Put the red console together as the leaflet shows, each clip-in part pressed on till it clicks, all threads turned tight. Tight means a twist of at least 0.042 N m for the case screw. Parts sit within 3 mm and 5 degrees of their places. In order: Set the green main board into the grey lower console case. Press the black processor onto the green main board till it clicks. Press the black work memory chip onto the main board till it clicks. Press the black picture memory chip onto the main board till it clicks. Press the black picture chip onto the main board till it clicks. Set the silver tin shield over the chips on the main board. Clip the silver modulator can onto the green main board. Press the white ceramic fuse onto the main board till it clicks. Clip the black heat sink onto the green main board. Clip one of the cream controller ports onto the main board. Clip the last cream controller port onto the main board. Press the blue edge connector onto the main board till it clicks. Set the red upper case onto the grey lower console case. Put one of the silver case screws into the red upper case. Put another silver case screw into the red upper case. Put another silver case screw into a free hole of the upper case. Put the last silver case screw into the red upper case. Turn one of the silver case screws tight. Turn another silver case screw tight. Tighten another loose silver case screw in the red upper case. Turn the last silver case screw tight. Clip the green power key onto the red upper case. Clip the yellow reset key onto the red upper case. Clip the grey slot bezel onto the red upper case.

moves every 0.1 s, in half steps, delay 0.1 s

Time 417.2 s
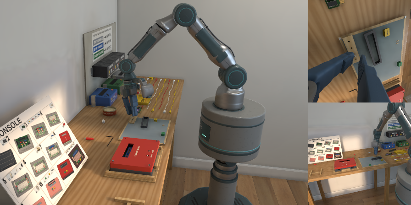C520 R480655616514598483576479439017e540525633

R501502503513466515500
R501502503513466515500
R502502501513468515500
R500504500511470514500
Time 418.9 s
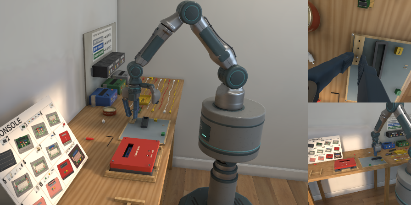C520 R480658616500600500595500470017e543523627

R498514499500512500500
R500512500
hold
hold
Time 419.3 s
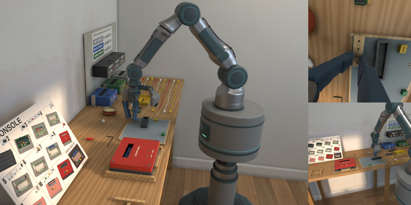C520 R479661616500600500593500464017e542525627

R502498501499504502500
R500498500500508500500
R499498502502512501500
R497496501502514501500
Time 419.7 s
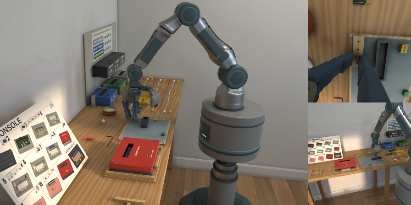C520 R479661616500600500592500460017e541525627

R499496502500514500500
R499498502500514500500
R499500502500514500500
R497498501500514500500
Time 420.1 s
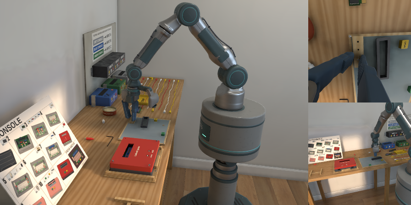C520 R478661616500600501587500451017e541525627

R499496502499512502500
R499498502499510502500
hold
hold
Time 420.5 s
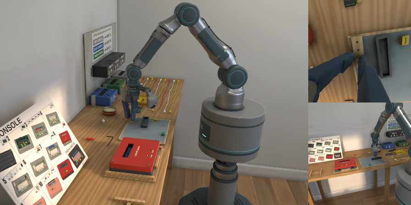C520 R478661617500600500583500444017e541525627

hold
hold
hold
hold
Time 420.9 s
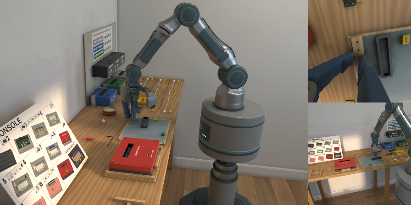C520 R478661617500600500583500444017e541525627

R503496499500508500500
R502496501500514500500
R502498501500516500500
R500498500500516500500
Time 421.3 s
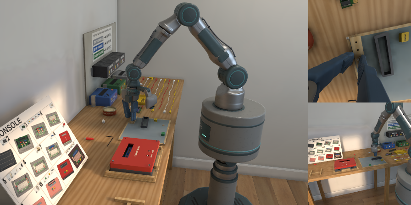C520 R478661617500600500578500437017e541525627

hold
hold
hold
R504496500
R504492500
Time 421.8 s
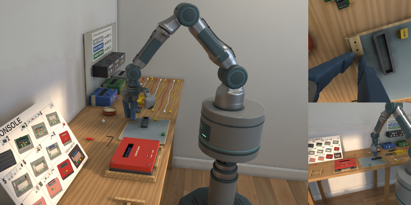C520 R477661616500600500575500434017e541525627

R503488497
R503484499
R503484499
R502488501
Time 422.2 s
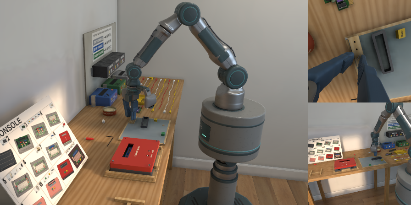C520 R478659616500600500575500434017e543524627

hold
hold
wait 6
R502494501
R502490501500502500500
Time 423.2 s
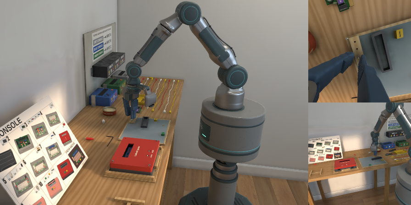C520 R478658616500600500575500434017e543523627

R503486499497508497500
R503486499493516492500
R503488499488524488500
R503490499487530485500
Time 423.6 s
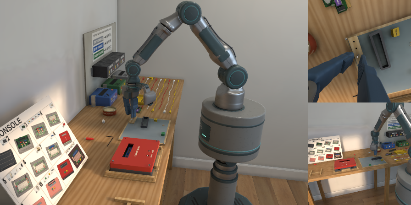C520 R478656616504600497570495428017e542524629

R503492497486532483500
R503494497486532483496
R503494497485532484500
R503494497485532484500
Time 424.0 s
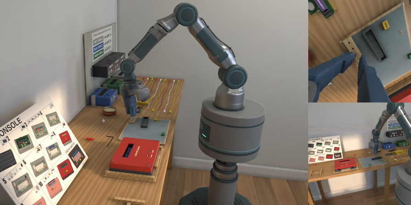C520 R478655616514598485550480415013e539526633

R503494499485532484500
R503496499488532483500
R502496496488532483500
R503496495486532483500
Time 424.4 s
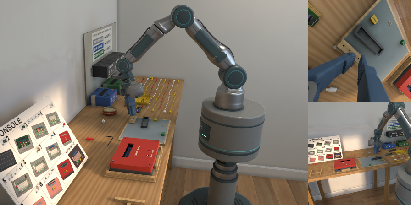C520 R478654615520594472525467409013e536529637

R502496496485532484500
R501496498485532484500
R502496496486532483500
R502496496486532483500
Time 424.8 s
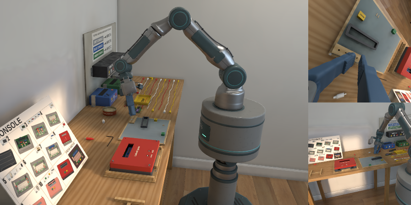C520 R478654615523587457499456410013e533532641

R502498496488532483500
R502496496487532485500
R502496496485532484500
R501496498485532484500
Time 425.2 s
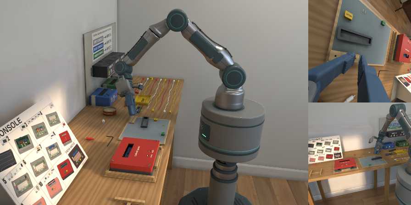C520 R478653614522580444472450418013e531534646

R499498497486534483500
R499496497488534483500
R500496496487532485500
R500496496485532484500
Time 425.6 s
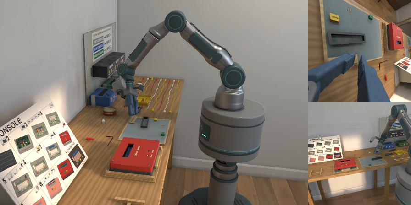C520 R477653614516571432447448433013e531536650

R499496497485532484500
R496496498487532485500
R499496497487532485500
R499498497485534484500
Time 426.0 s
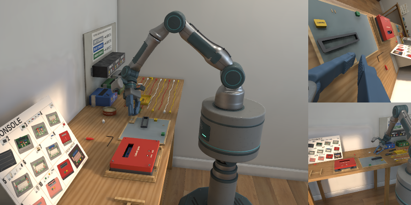C520 R477653613507562422428449453013e530537654

R499498497485534484500
R497498497487532485500
R496496498487532485500
R498496499486534487500
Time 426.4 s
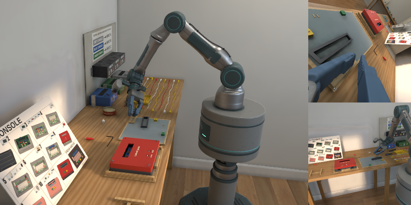C520 R476653613494554416413455477013e531537657

R498498499486534487500
R498498499486534487500
R496498498486534487500
R498498499486534487500
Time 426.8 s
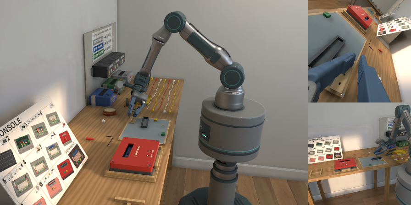C520 R475653613478547414407464504013e531537658

R497498501486532487500
R497498501485534489500
R496500500485534489500
R498500499485534489500
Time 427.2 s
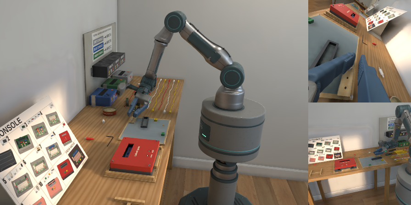C520 R474653614461540417408474531013e531537659

R497500501487534490500
R497500501487534490500
R497500501487534490500
R497502501487536490500
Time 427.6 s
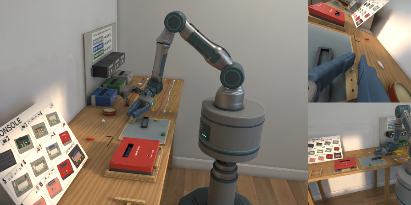C520 R472653614444536425417486555013e531537657

R497504501486534491500
R497506503488532492500
R498508504492526494500
R500508500495518496500
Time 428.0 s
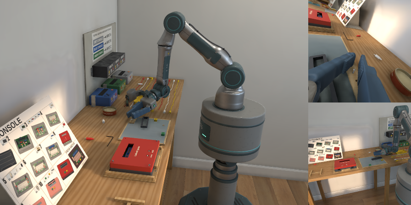C520 R471655615430534437433497574013e529538653

R500506500
hold
R503498499499500502500
hold
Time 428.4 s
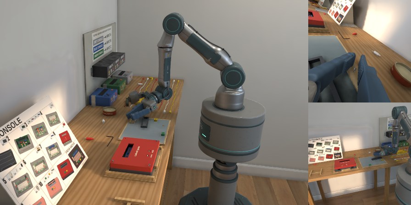C520 R471656615427534441437499578013e528539652

hold
hold
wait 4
R503500499498500504500
R503502499496500505500
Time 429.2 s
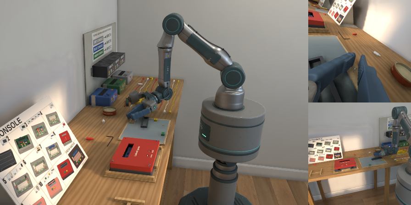C520 R471656615427533441437499578013e528540652

R503504499
R503504499
R503504499499500502500
hold
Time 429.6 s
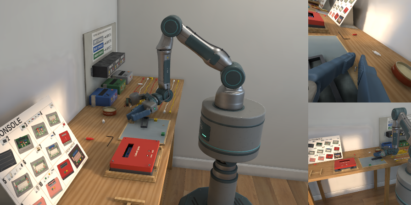C520 R471658615426531440437500578013e526543653

R501500498
R501500498
hold
hold
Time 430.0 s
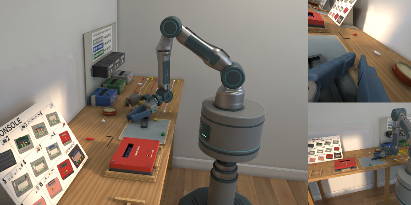C520 R471658615426531440437500578013e525543653

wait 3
R503498499
R503496499
hold
R505496498
hold
hold
R501500498
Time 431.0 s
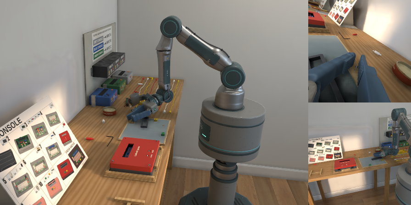C520 R472658615426531440437500578013e526543653

hold
R503500499
hold
R503500499
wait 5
R503500499502500501496
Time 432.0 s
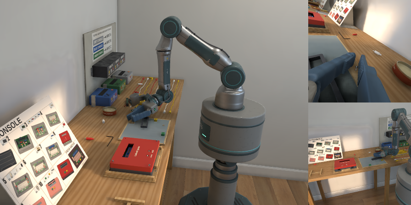C520 R472658615426530440437500578013e525543653

hold
hold
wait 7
R502500501501500498503
R502500501501500498503
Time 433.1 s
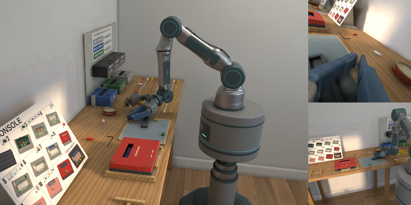C520 R472658615426530440437499578008e525543653

R502500501500500500503
R502500501500500500503
R502500501500500500503
R503500497500500500496
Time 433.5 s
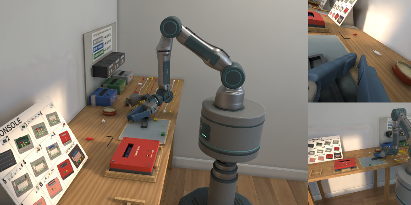C520 R472658615426531440437500577010e525543653

hold
hold
R503502499
hold
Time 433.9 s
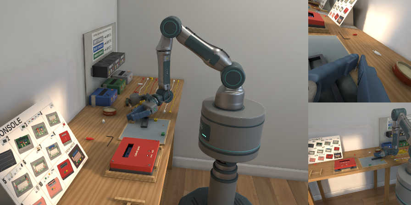C520 R472658615426530440437500578004e525543653

hold
hold
hold
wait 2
R503500499
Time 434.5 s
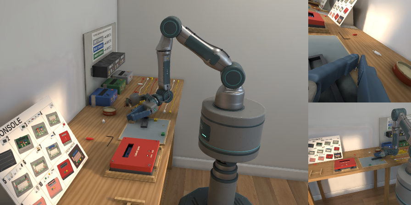C520 R472658615426530440437500577004e525543653

R503498499
R503496499
R503494499
R503494499
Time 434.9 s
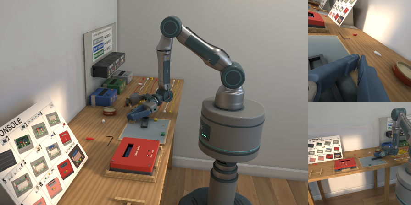C520 R472657615426531440437500577002e526543653

R502494501
hold
R503496499
hold
hold
